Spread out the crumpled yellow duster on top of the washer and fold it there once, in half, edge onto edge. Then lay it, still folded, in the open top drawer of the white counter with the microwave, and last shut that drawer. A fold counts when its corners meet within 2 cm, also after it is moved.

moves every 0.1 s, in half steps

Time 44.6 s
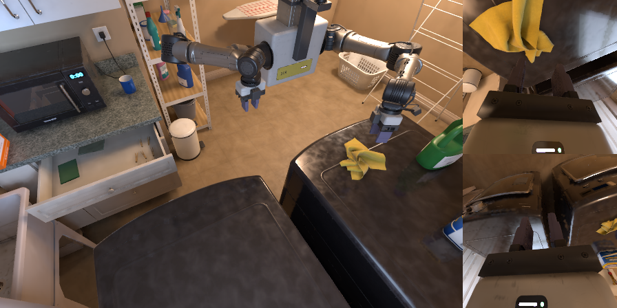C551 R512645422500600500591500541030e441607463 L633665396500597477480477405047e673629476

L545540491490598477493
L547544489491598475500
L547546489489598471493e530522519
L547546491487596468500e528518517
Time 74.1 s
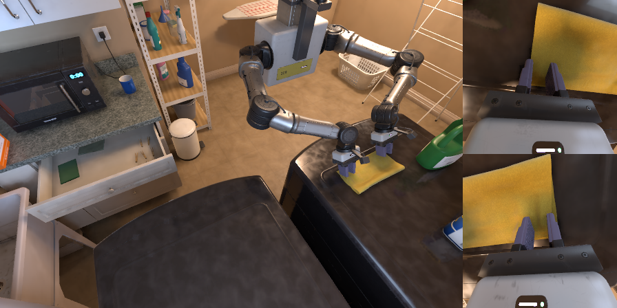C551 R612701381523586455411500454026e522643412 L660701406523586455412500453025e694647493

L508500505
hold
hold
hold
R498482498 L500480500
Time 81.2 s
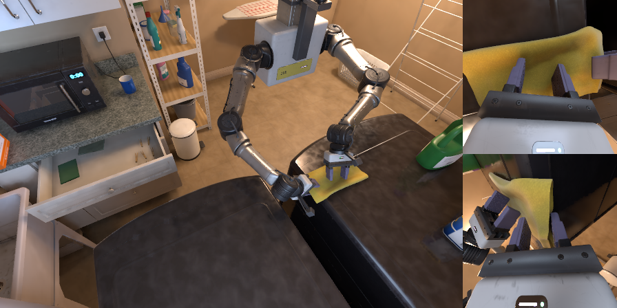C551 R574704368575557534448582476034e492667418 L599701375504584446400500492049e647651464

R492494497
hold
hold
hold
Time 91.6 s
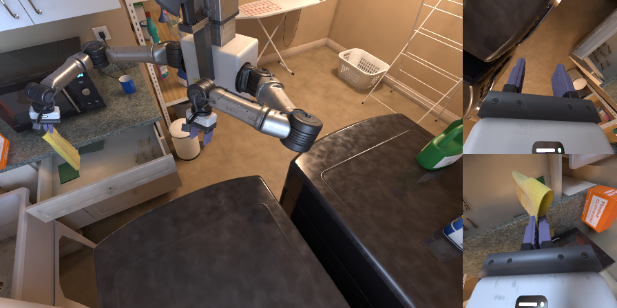C551 R291679428466593485415463462004e334636512 L465655391486597478416500554049e546624369

R462600494500500498500
R473606493
R481606494500500498500
R498604498
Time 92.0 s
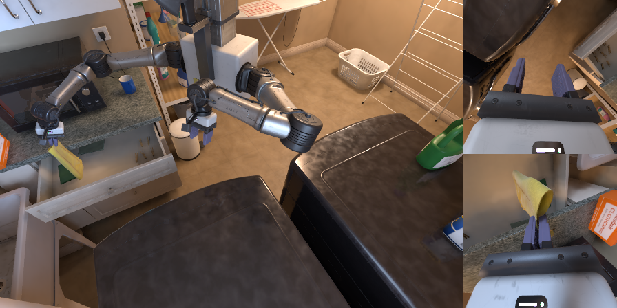C551 R285697427467593485415464462004e334645507 L465655391486597478416500554049e546624369

R515602506
R541592516498500504500
R560580526497500508500
R571574534495500508500
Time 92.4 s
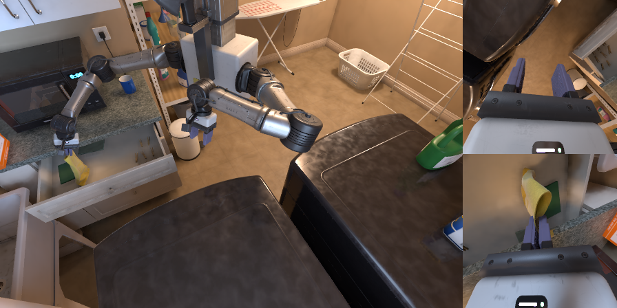C551 R291720430465592485416462462004e334652511 L465655391486597478416500554049e546624369

R575572534495500508500e498514542
R573572534495500508500
R571574532497500510500
R569578531497500510500
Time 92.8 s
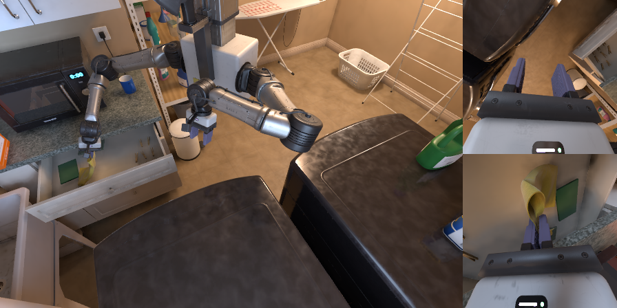C551 R306735437459589482419455463004e334657518 L465655391486597478416500554049e546624369

R567578531495500508500
R565578531495500508500
R563576529497500508500
R560572524497500508500
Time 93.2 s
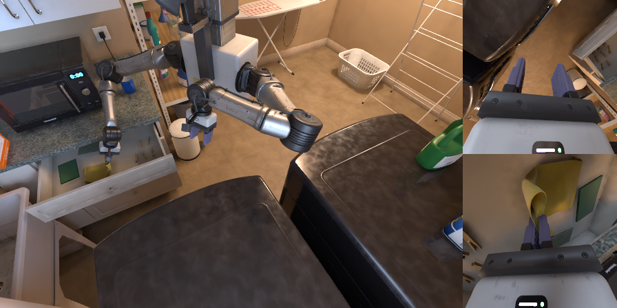C551 R320751443454586479421449464004e336665520 L465655391486597478416500554049e546624369

R552562524495500510500
R540548518e508530497
R533536513498500504500e507522495
R527530511498500504500e505516492
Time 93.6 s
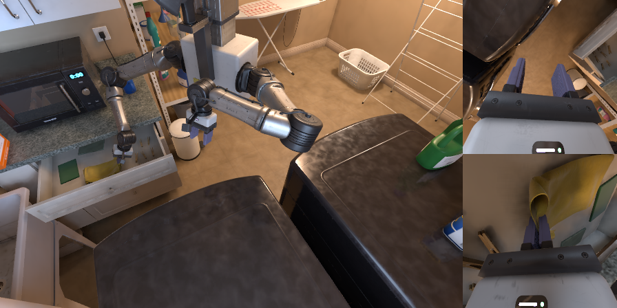C551 R329762447450583477424445466004e337672520 L465655391486597478416500554049e546624369

R525530513497500506500e506520497
R517518508
hold
hold
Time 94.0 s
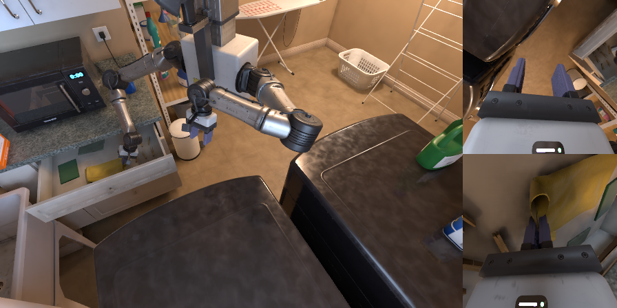C551 R333766449448582476425442467004e338675519 L465655391486597478416500554049e546624369

hold
hold
R500500500500500500537
hold
hold
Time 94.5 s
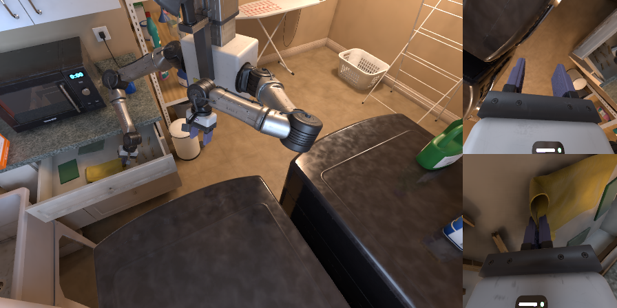C551 R333766449448582476425442466004e338675519 L465655391486597478416500554049e546624369

hold
hold
hold
hold
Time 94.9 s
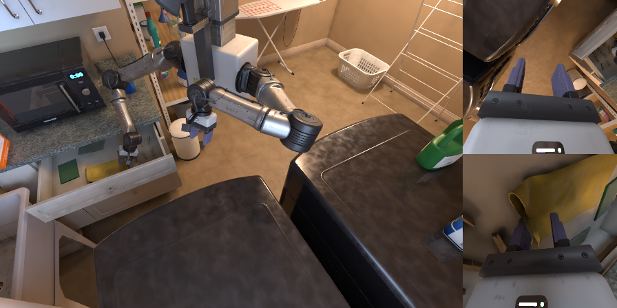C551 R333766449448582476425442466040e338675519 L465655391486597478416500554049e546624369

hold
R502498502
R515486508
R529472513
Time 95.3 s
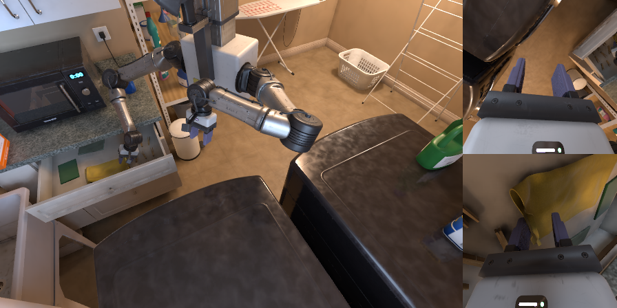C551 R335764450448582476425442466041e338674520 L465655391486597478416500554049e546624369

R535464516
R533460515502500498500
R527448511505500492500
R517436506508500485500
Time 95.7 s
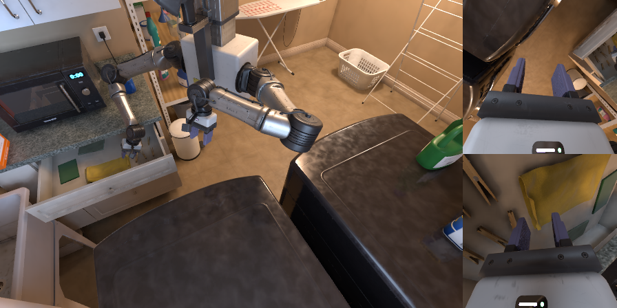C551 R342754453451584478423446465041e337670524 L466655391486597478416500554049e546624369

R508416503510500477500
R504400502513500471500e487434531
R504400502513500471500e491440527
R504414500511500475500e494450521
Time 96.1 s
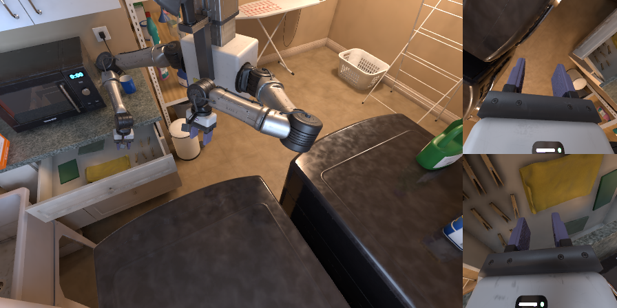C551 R342737453465593484416462462041e335659530 L465655391486597478416500554049e546624369

R504450500506500485500
R500482500503500494500
hold
hold
hold
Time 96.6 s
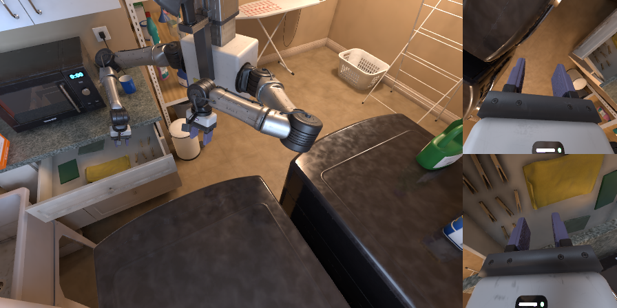C551 R343730454472595487413469461041e334655532 L465655391486597478416500554049e546624369

hold
hold
R498500500
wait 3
R467516492500500502494
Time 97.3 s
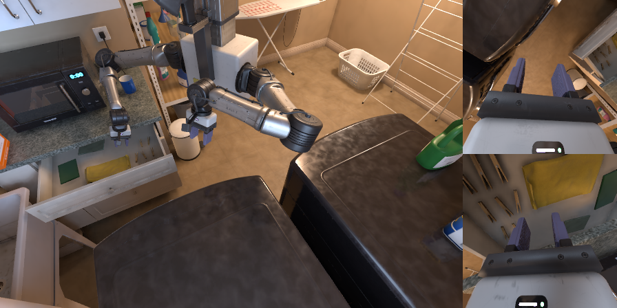C551 R343731454472595487413469461041e334655532 L465655391486597478416500554049e546624369

R431532485498500504488
R410540478497500506500
R404542478497500506481
R400544475497500506500
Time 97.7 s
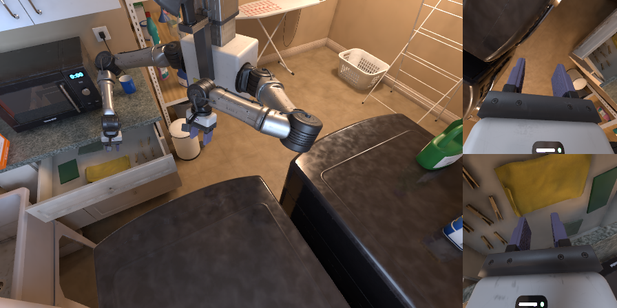C551 R326738450469594486414466461034e334658529 L465655391486597478416500554049e546624369

R400544477497500506481
R400542477497500506500
R400544477497500506494
R400544475497500506500
